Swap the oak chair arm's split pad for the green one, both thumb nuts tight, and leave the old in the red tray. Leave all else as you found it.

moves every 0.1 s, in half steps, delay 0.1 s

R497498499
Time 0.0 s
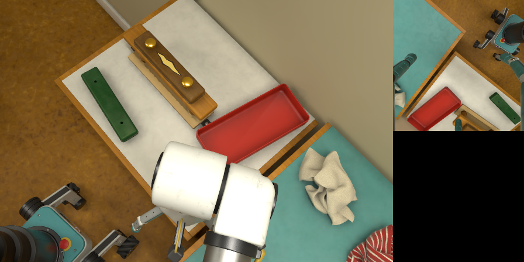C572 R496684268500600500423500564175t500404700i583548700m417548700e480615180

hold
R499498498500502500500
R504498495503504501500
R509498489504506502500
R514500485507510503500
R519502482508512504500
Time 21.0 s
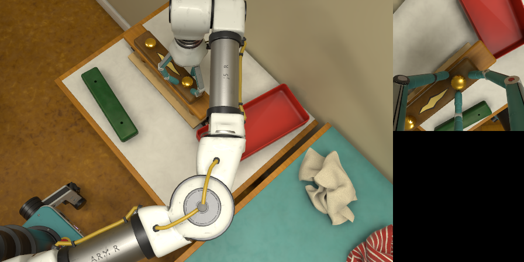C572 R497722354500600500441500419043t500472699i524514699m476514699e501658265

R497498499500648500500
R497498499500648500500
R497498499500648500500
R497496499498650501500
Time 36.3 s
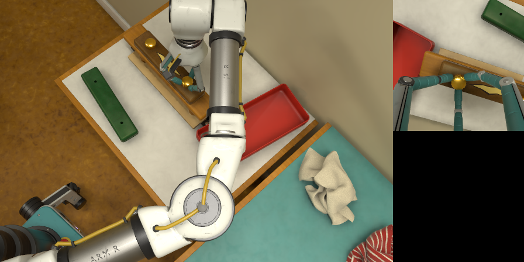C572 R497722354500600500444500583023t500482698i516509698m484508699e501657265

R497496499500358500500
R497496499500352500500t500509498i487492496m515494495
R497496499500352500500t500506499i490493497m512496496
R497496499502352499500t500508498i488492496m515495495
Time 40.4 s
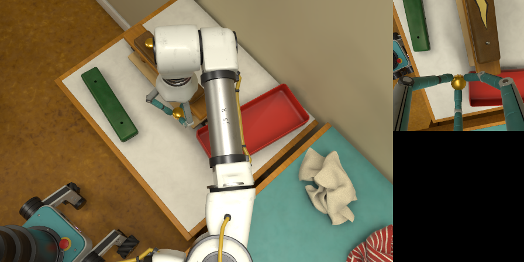C572 R491716329500600500599500487023t500482698i515509699m484509699e507656242

R486594454498638501500
R490608463498636501500
R491616470500626500500e502544467
R490616475500610500500
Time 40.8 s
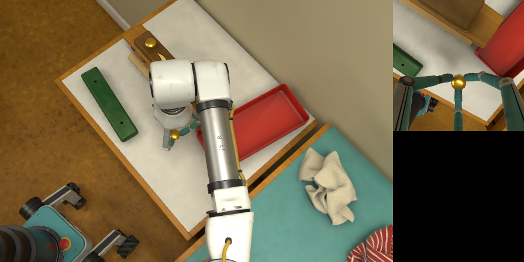C572 R489731320500600500561500421023t500482698i515509699m484509699e509663234

R493602483500576500500
R494582492
R498556497
R497536499502504499500t500507498i487495496m514494495
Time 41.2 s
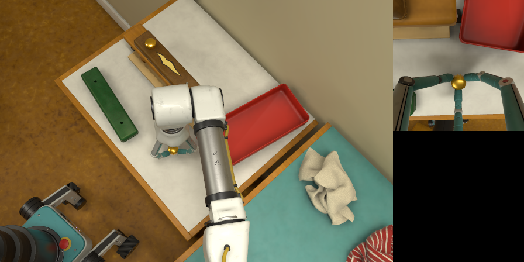C572 R488749317499600499515500401023t500482698i515509699m484509699e509669231

Rt500502500i496498499m505498499
Rt500499500i501500500m499500500
R497500499t500499500i501501500m499500500
Rt500498500i501501500m498501500
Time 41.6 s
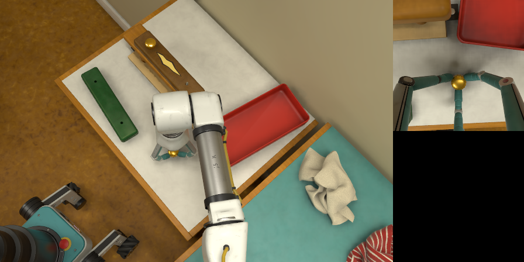C572 R488754317500600500513500401026t500481699i517509699m483510699e508671231

Rt500498500i501501500m498501500
Rt500494500i505503500m494504500
Rt500493500i509506500m491505500
Rt500494500i510506500m491506500
Rt500497501i508505501m493504501
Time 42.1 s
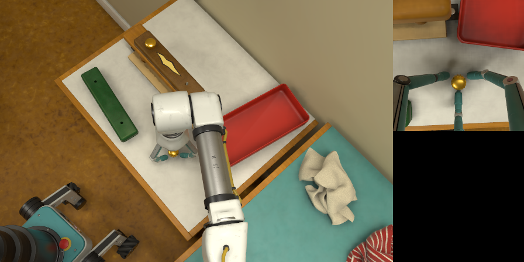C572 R488754317500600500514500401042t500473699i524514699m476514699e509671231

hold
hold
R497480499t500501500i501500500m499500500
R498458501499504498500t500506498i492495498m508495498
R495424511499526498500t500511497i484491496m516491496
